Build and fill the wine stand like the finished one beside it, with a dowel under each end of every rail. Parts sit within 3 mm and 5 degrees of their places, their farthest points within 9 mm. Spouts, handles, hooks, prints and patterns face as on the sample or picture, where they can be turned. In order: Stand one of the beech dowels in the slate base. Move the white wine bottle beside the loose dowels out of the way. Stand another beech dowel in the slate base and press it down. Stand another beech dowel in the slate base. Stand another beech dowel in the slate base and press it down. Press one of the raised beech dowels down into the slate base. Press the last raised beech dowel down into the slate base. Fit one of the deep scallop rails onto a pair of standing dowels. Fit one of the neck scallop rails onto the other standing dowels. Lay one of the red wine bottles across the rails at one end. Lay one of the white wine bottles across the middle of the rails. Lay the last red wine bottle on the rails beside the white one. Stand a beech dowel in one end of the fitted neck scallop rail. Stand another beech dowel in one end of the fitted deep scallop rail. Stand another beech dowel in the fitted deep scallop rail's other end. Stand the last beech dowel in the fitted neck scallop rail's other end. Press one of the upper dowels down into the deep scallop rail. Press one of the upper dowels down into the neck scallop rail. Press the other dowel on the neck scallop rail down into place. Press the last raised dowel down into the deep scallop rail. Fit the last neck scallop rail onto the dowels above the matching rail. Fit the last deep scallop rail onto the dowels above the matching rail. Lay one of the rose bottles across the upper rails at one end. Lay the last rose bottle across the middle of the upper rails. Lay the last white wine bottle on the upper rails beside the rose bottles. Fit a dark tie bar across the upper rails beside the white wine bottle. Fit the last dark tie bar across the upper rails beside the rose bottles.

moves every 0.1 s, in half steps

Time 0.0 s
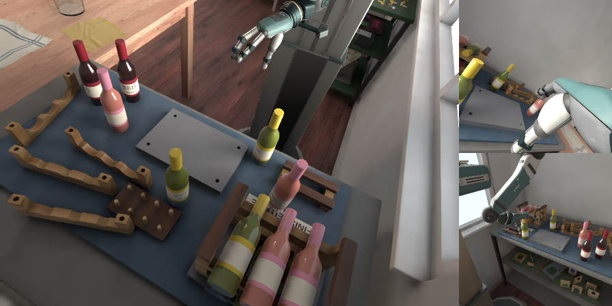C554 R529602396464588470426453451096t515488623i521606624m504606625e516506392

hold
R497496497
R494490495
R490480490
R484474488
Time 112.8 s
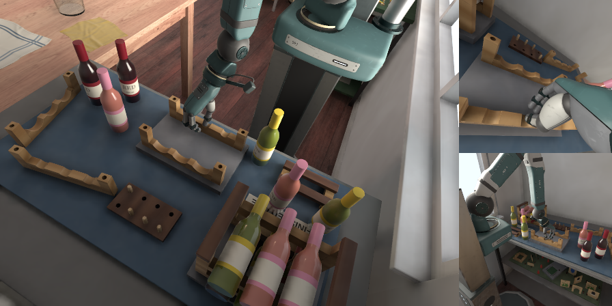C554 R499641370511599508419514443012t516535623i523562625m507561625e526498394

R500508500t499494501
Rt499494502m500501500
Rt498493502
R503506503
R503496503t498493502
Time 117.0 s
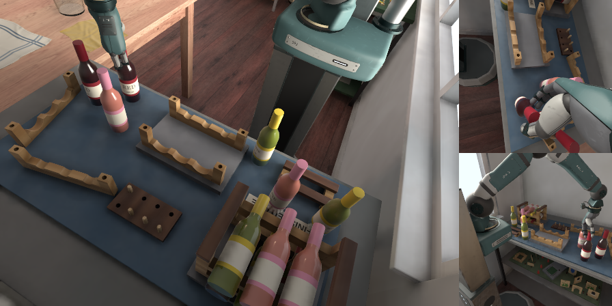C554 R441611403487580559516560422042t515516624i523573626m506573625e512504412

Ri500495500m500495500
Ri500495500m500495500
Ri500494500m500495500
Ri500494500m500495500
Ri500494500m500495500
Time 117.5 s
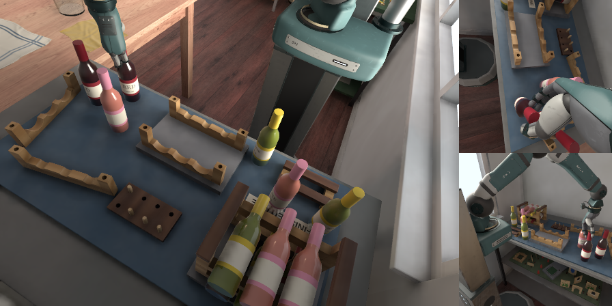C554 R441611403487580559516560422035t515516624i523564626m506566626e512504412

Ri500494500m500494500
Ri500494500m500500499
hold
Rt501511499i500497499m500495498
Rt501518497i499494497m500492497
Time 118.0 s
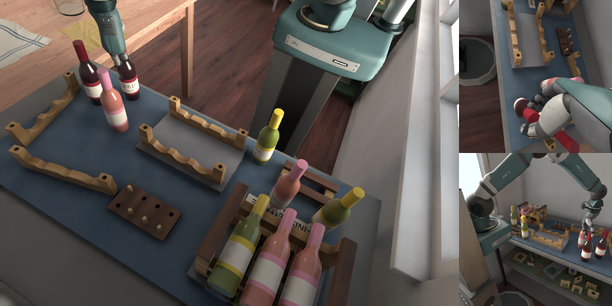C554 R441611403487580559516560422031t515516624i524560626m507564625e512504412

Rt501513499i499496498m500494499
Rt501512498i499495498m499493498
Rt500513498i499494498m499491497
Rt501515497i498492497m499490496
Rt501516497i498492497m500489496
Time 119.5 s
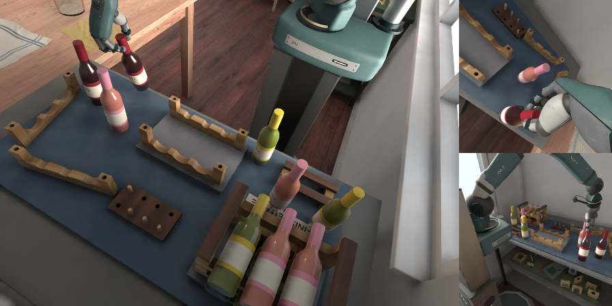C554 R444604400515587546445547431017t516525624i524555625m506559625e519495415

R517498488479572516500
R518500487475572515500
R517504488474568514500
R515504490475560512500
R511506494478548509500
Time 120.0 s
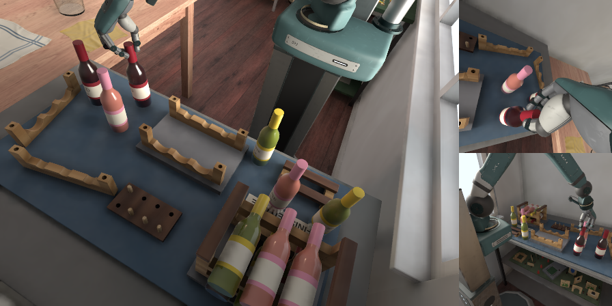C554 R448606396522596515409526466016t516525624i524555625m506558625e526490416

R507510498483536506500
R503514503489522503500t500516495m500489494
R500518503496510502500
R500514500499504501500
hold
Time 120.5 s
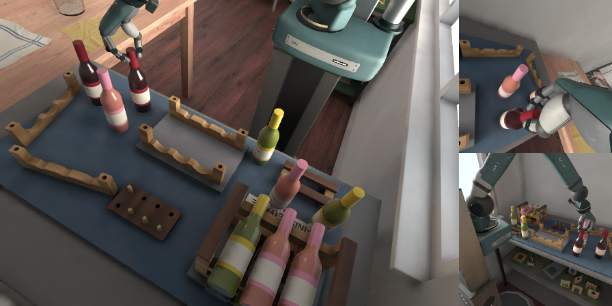C554 R448609395521598505405521479016t515525624i524554624m507558624e526490417

hold
R501504501
hold
R500498500
R499498499i498494497
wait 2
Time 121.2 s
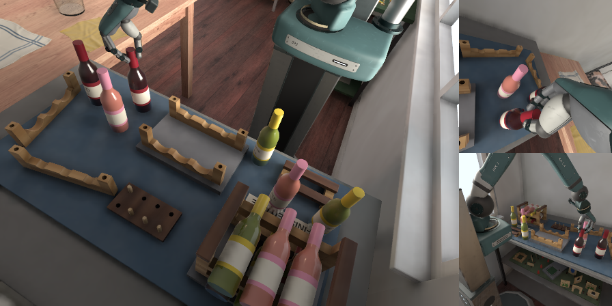C554 R448609395521598505405521478016t515525624i524554624m507558624e526490417

hold
R500498500
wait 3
R500500500t501514497i499495498m499491496
R500502500t500505499i499498499m500496498
R503506500t500499500i500501500m500501500
Rt500497500i500503500m500503500
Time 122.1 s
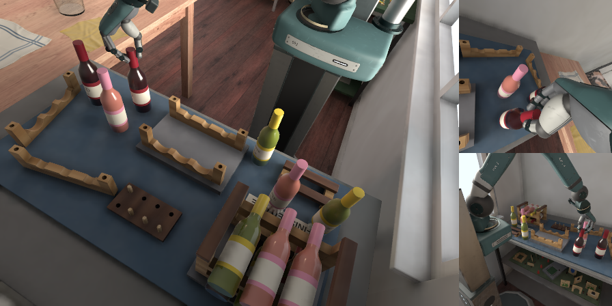C554 R448609396521598505405521478018t515524624i524555624m507558624e525490417

Rt500496500i500505500m500505500
Rt500485500i502522500m500519500
Rt500476500i500530501m500525501
Rt501481501i500527501m500524501
Rt501493500
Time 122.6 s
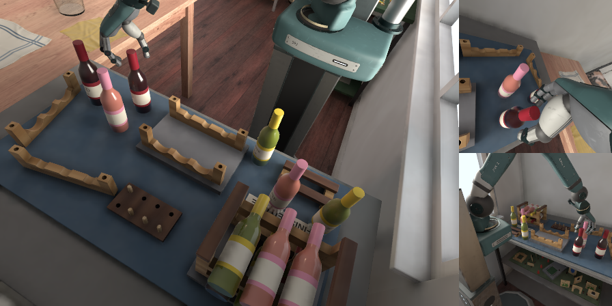C554 R449610396521598505405521478066t515502624i524584625m507583625e525490417

Rt500502500
hold
hold
hold
R501500499503494503500
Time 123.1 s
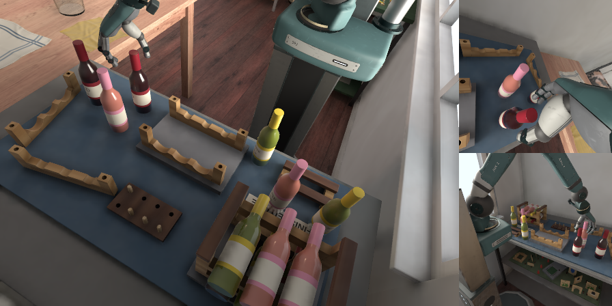C554 R449610396521598505405521478070t515504624i524589625m507589626e525490417

R501502499504488507500
R504502498506480514500
R507502496509472520500
R510504495514462526500
R513506495518456531500
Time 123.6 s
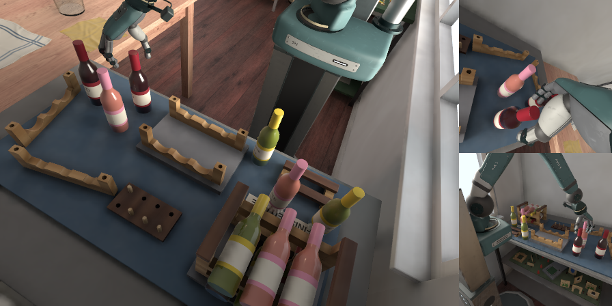C554 R449610395505599515409511460070t515504624i524589625m507589626e527488416

R513506495521454533500
R513506495522456535500
R513506495524456536500
R513508495527458536500
R514510497528460537500
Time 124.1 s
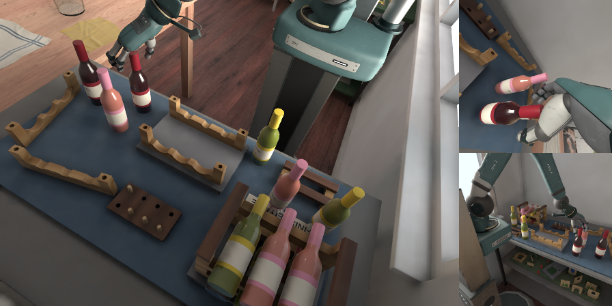C554 R451611395467590529430497428070t515504624i524589625m507589626e529487415

R514514497530462539500
R511526497530466539500
R510542498528470537500
R507562498524476533500
R507574498518482528500
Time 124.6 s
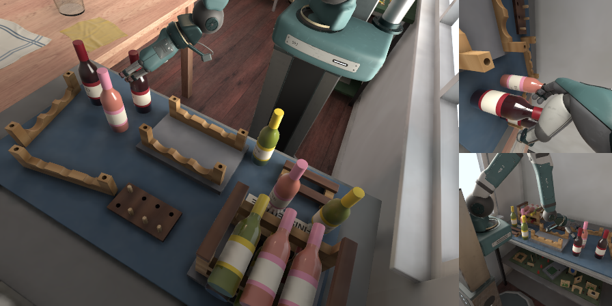C554 R453619394432565534454499411070t515504624i524589625m507589626e519497410

R504576498513488521500
R503570500508492515500
R501554501505496510500
R500536500
R501518499
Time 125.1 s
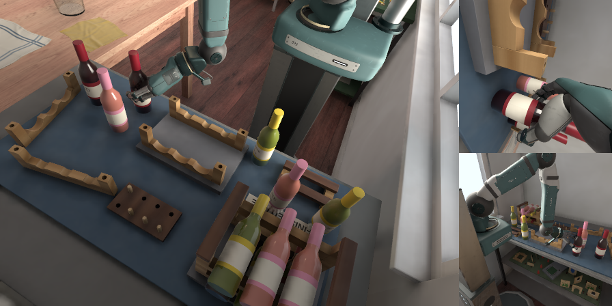C554 R453634394422553534460500408070t515504624i524589625m507589626e506514405

R501506499
hold
R500500500501500501500
hold
R500500500500500500500
Rt500506500i500496500m500495500
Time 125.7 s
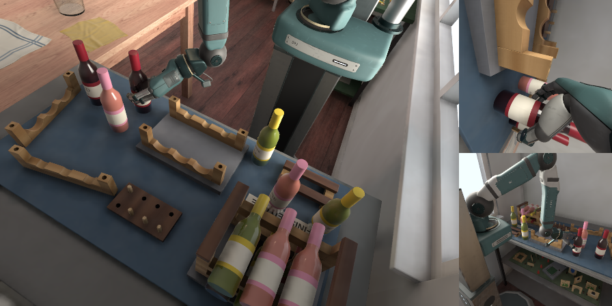C554 R453635394422553533461500408070t515504624i524589625m507589626e505515405

Ri500495500
Rt500506500m500495500
Rt500505500i500495500m500495500
Rt500505500i500495500m500495500
Rt500504500i500495500m500495500
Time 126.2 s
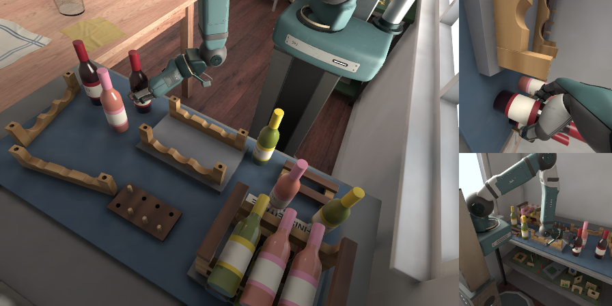C554 R453635394422553533461500408054t515512624i524582625m506581626e505515405

Rt500504500i500495500m500495500
Rt500504500i499500500m500494500
Rt500504500i500501500m500500499
Rt501508499i499495499m500496498
Rt501519497i499489499m500491497
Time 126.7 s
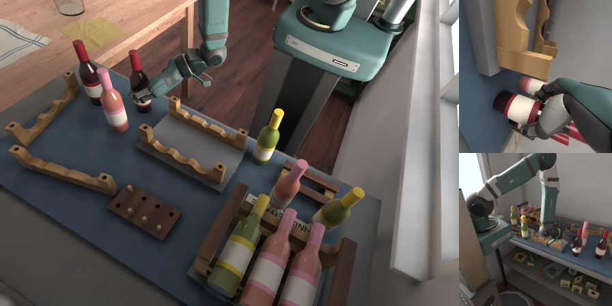C554 R453635394422553534461500408048t515516624i524579625m506579625e505515405

Rt502528493i499484497m499485496
Ri499486498
Rt502529493i499485497m499485496
Rt502528493
hold
hold
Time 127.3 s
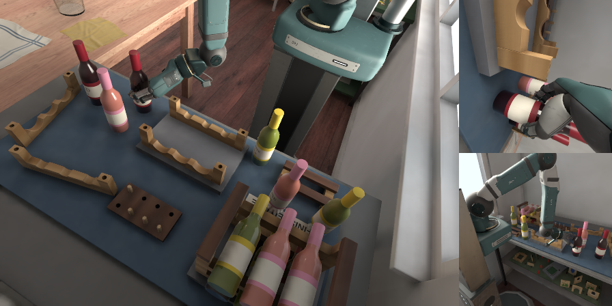C554 R453635394422553534461500408045t515517624i524577625m506577625e505515405

R500484500
R500470500496502499500
R497452500486510492500
R499442501473518482500
R501434499462524476500
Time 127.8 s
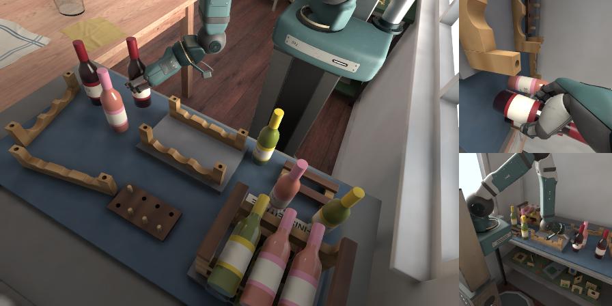C554 R453626394430564532453492412045t516517624i524577625m506576625e511506407

R505434494455530472500
R512442487452532469500
R519454480451534468500
R530472474451534468500
R540486466452534466500
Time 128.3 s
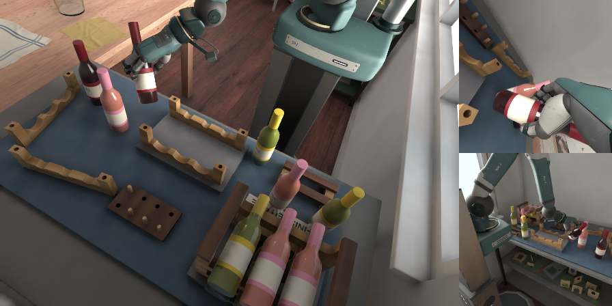C554 R459616389459590515426477437045t516517624i524577625m506576625e525491411

R548502457452532466500
R554512449452534463500
R559520446453534462500
R562522446456536462500
R562522446459536462500
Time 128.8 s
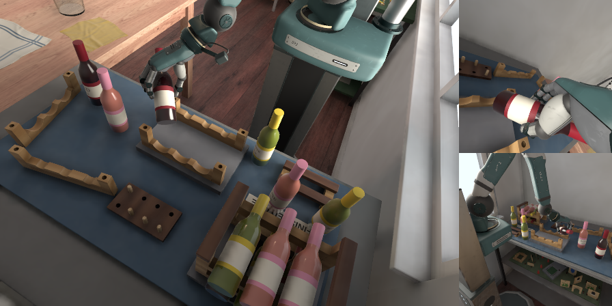C554 R474621375490598483405486472045t515517624i524577625m506576625e529489407

R563522444461538460500
R565524443462540459500
R567526443465540459500
R567526440468542459500
R570526440470544456500
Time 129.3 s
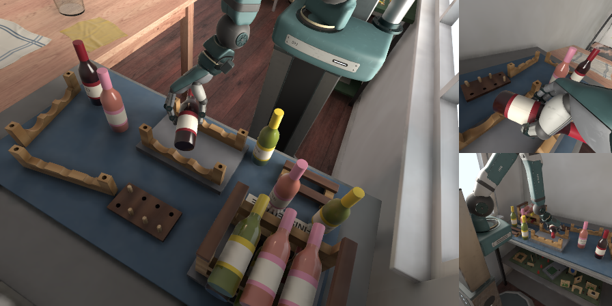C554 R492627359513587453402518507045t515517624i524577625m506577625e530492398

R570528440473544456500
R567530443477544457500
R556532451483542462500
R541532465488536469500
R523526481492528479500
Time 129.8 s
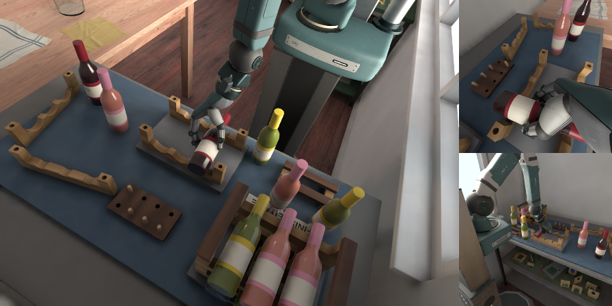C554 R506635347519573434421551534045t515517624i524577625m506577625e533497387

R510520493495520487500
R503510500497510494500
R500502500499504499500
hold
hold
R500504500499500501500
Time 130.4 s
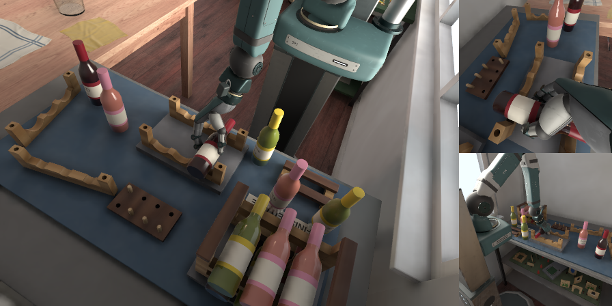C554 R506637346517571432425555538045t515517624i524577625m506577625e532499384

R500508503496502504500
R500510503
R499510501
R500506500499500501500
hold
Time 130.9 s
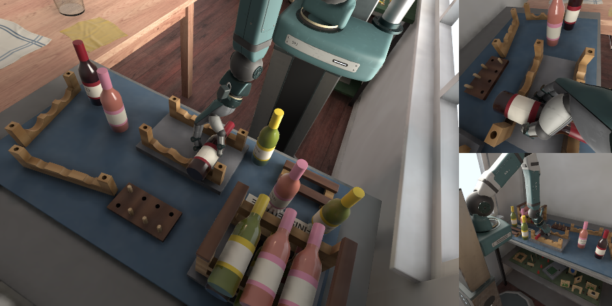C554 R506640346515570430425554537045t515517624i524577625m506576625e530502382

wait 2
R500500500t501515497i499492499m500493498
Rt500501500i500500501m500499500
Rt500498500i500502500m500502500
Rt500497500i500504500m500504500
Rt500493500i500507500m500507500
hold
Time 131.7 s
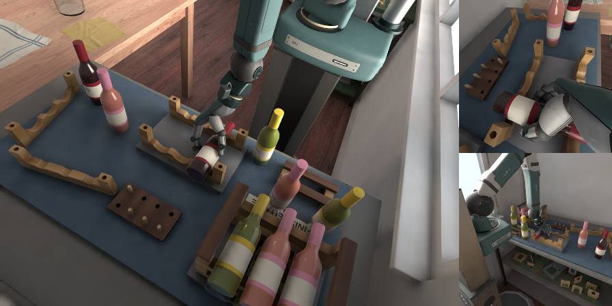C554 R506640346515569430425554537054t515512624i524581625m506581625e530502382

Rt501497500i500502500m500503500
hold
Rt500501500
Rt500501500
Rt500501500
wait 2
R500498500
hold
Rm501500500
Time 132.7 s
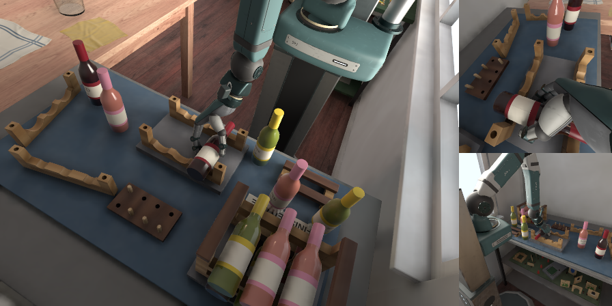C554 R506640346515569430424554537059t515510624i524584625m507584625e530502382

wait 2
R499490510500502500500
R496478521500504500500
R494458533503504500500
R494440536507500498500t500505500i500495500m500495500
R512420522518482495500
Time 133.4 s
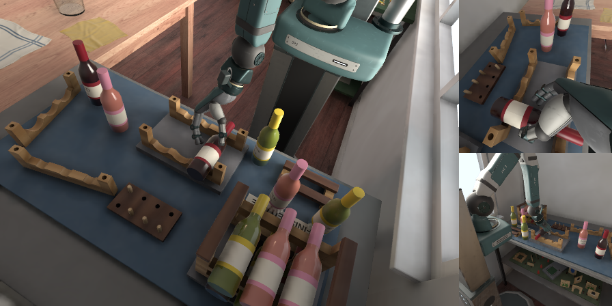C554 R505632352514571431425553540057t515510624i524583625m507583625e534494390

R533408506528460493500t500501500i500499500m500499500
R556408495532446492500t500505500i500498500m500498500
R572418493532440489500t500502500
R582430492529436489500t500505500i500497500m500497500
R587436489529434489500t500499500i500499500m499500500
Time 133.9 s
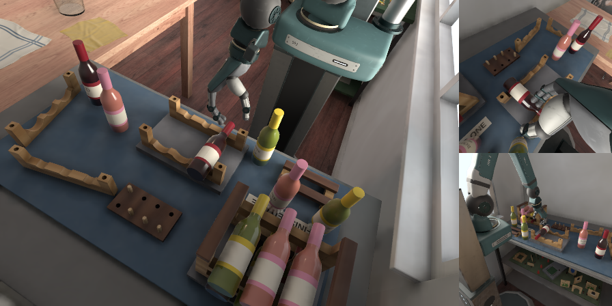C554 R520611354542583463416551518048t515516624i524578625m507579625e554479405

R589442487527434489500t500499500m499500500
R586448487524436489500
R573458489521444489500
R561470491517452491500m501500500
R541486492512464493500
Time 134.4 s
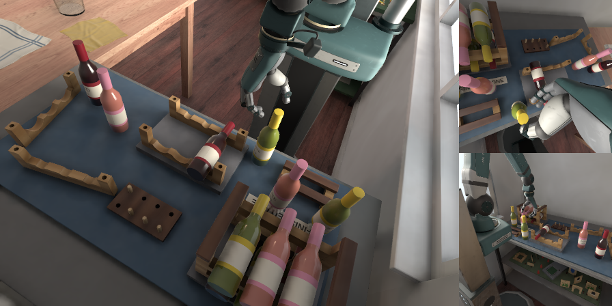C554 R539599354557582506419558486048t515515624i524578625m506579625e564475410

R524498495510476495500
hold
R501502499
hold
hold
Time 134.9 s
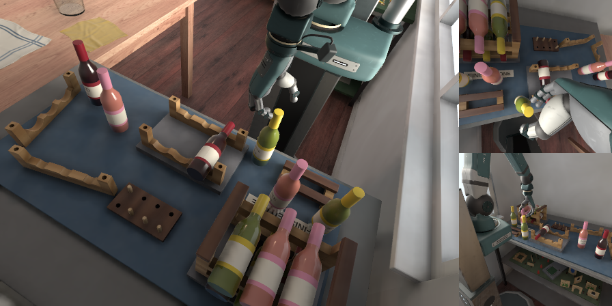C554 R542599354558580515423560480048t515515624i524578625m507579625e564476408

R500514500
R501528501
R501542501
R500548500
R500546500
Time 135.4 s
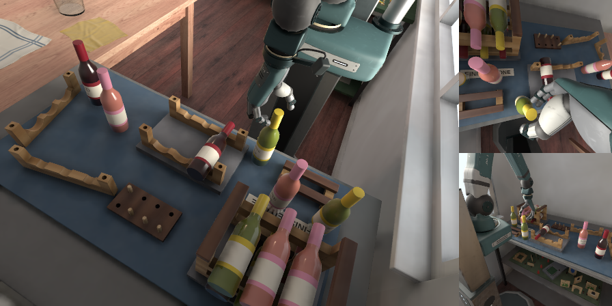C554 R543607354558580515423560480048t515515624i524578625m507579625e561478403

R500534500500500500500
R501518501
hold
hold
hold
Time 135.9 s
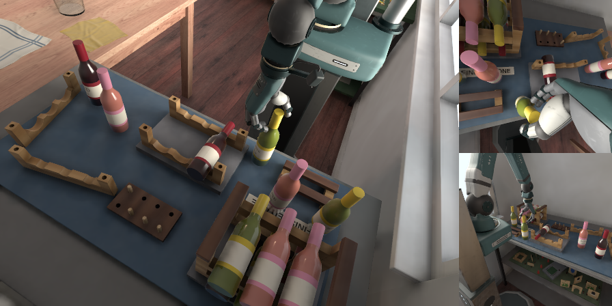C554 R543611354558580515423560480048t515515624i524578625m507579625e559480399

Rt500505500i500495500m500495500
hold
Rt500505500i500495500m500495500
Rt500501500i500495500m500495500
Rt500499500i500495500m500495500
Ri500495500m500495500
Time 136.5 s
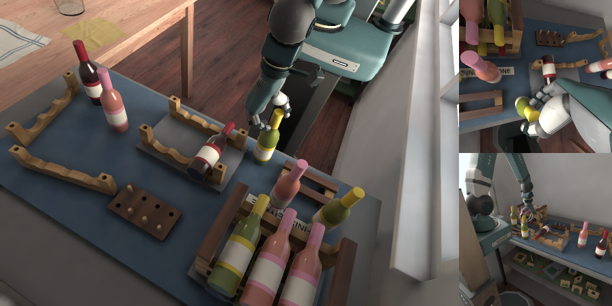C554 R543611354558580515423560480037t515518625i524570626m507571625e559479399

Ri500495500m500495500
Ri500495500m500495500
Ri500495500m500495500
Ri500494500m500501500
Rt500506499i500498499m500498499
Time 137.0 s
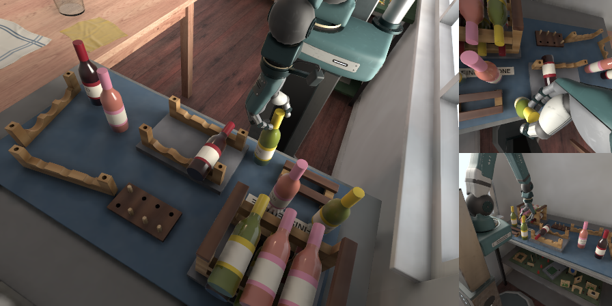C554 R543611354558580515423560480034t515516625i524564626m507566626e559479399

Rt501515498i499496498m499495498
Rt501518497i499494498m499493498
Ri499493498
Rt501515497i499492498m500491497
R500502500t501515497i499490497m500489496
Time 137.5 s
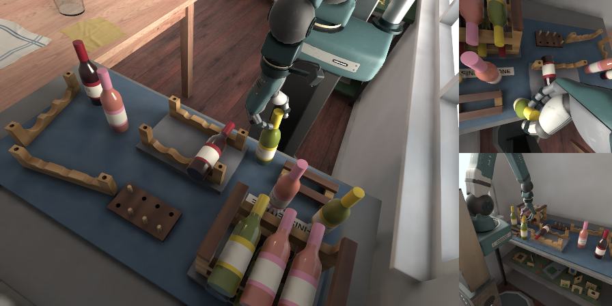C554 R543611354558580515423560480028t516522624i524564625m506566625e559479399

Rt501517497i498489497m500488496
Rt501518496m500488495
R501502501
R499502501
R489502498501502499500
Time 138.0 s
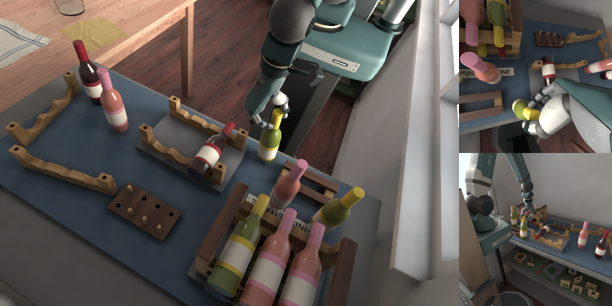C554 R542611354558580515422560479025t516523623i524563625m507565625e559479399

R476498494501506499500
R470486494501508499500
R473474497501506499500t500514497i499490496
R476458511499504501500t500515497i498487496m499489497
R474448531496504502500
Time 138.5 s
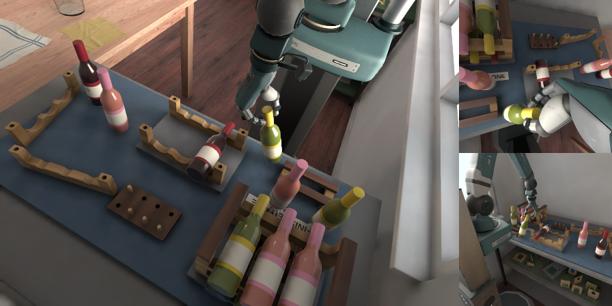C554 R536607353559580512422560483019t515527623i524561625m507561624e558479402

R464446559493506504500t500516496m499490497
R450452579492510509500
R439458588490512510500
R434460588492512512500
R431460586493512513500
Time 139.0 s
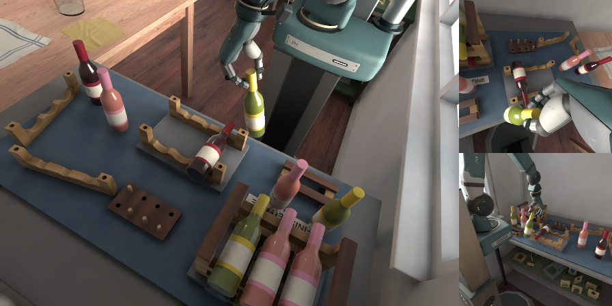C554 R523595371553585501416552486019t515526624i523560625m506560625e567474420

R428460583495512514500
R419460578496510516500
R410464572498510514500
R403468563499508513500
R397470554500508511500
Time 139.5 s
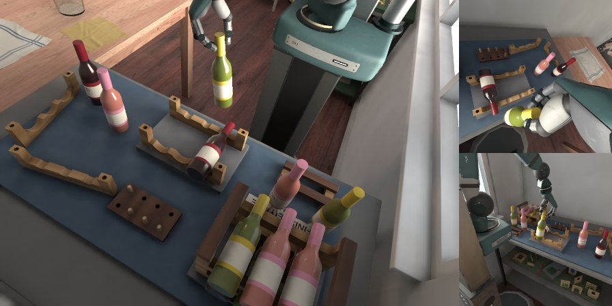C554 R502586389541591493409541493018t514527624i523559625m506560625e571473426

R393472547500506511500
R390476542500506511500
R388482538502504510500
R386490533502500510500
R389508530503496511500
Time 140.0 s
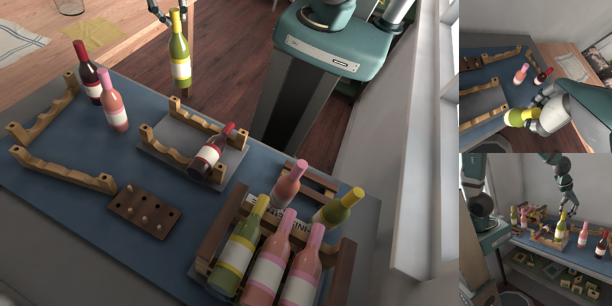C554 R475581398533594493406533497018t514527624i523559625m506560625e557475424

R398530527503492514500
R420562521505486515500
R445586514506484517500
R472590507506484514500
R490582502505486513500
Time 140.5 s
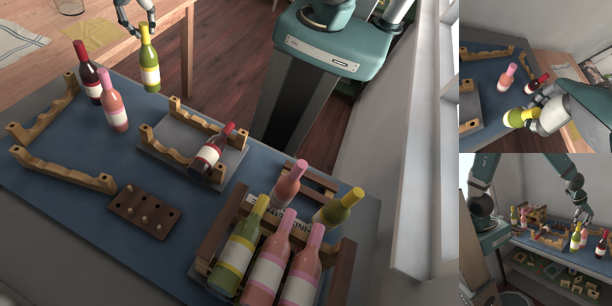C554 R457597403522597500403522488018t514527624i523559625m506560625e538481422

R499562499503488508500
R501544499503492506500
R501528499t503518495i498488496m500489496
R501520499
R500510500
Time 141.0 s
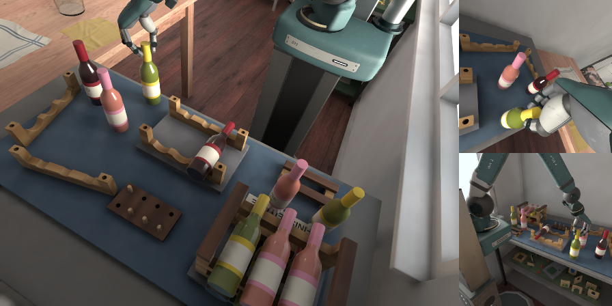C554 R457609403518598503403518483017t514527624i523559625m506559625e531485420

hold
R500498500
hold
R500500500t502514496i499491497m499492496
Rt501505499i500497499m500497499
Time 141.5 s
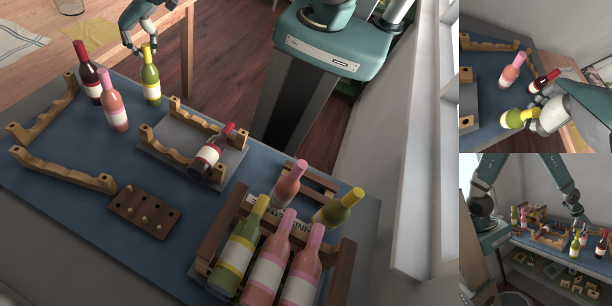C554 R457610403518598503403518483017t515527624i523558625m506559625e531486420

R500500500t500499500i500501500m500501500
Rt500497500i499503500m500504500
Rt500495500i500505500m500506500
Rt500484500i500518500m500521500
Rt500476500i500529499m500524500
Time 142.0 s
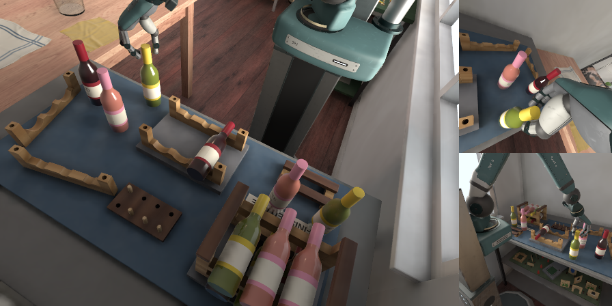C554 R456610403518598503403518483041t515516624i524571626m506573626e531486420

Rt500484500i500524500m500522500
hold
hold
hold
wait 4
R501500499502494504500
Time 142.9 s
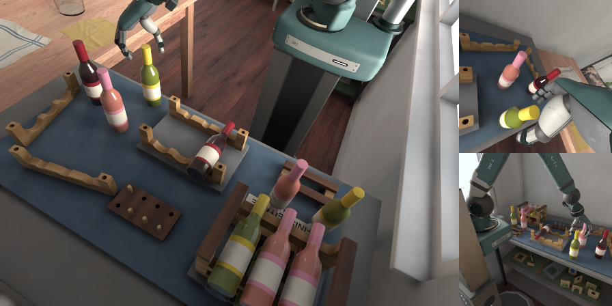C554 R457610403518598503403518483071t515504624i523590626m506589626e531486420

R503500497505486510500
R506502497509476517500
R507504496513468524500
R510504495519460529500
R510506495524454533500
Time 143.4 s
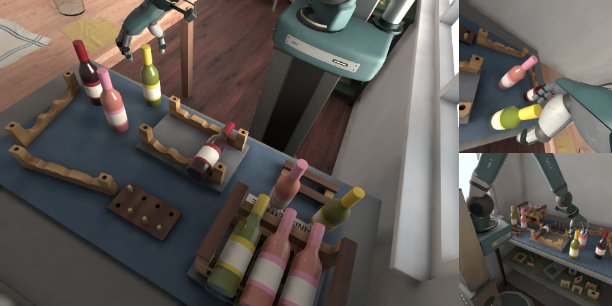C554 R457610403496598517409503458071t515504624i523590626m506589626e533484420

R510508495527452536500
R511508494528454537500
R511508494531456537500
R513510495532458539500
R511512497534460540500
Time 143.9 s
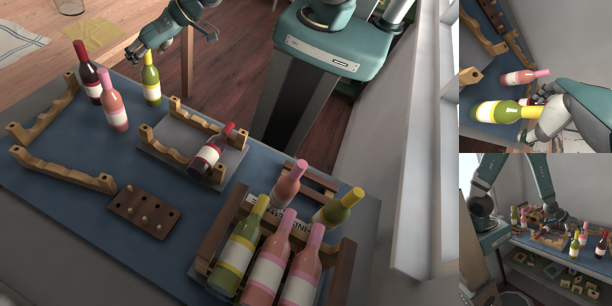C554 R458612402455583533434493426071t515504624i523590626m506589626e531486417

R511514497535464541500
R508524497537466543500
R508538497537470543500
R506560497530476539500
R504576498524484533500
